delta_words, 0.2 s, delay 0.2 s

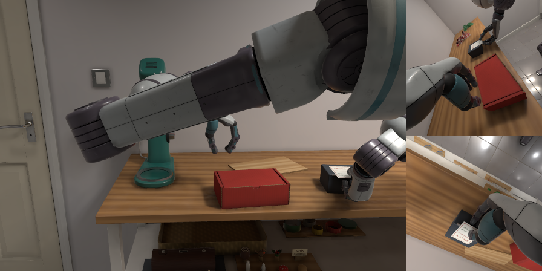R 507 429 1020, 10 13 99, -1 99 -13, 17, tips 22 39 153, 30 76 154, 6 76 154. L 65 334 1074, 1 100 8, -97 3 -22, 30, tips 21 -33 153, 30 -83 154, 6 -83 155. Base. Camera 506, 0 26 97, 100 1 0

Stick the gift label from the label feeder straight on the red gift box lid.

R right 0 close 11t499504500i500493500m500493500 L right 0 open 1t500500500i500500500m500500500 B500500500
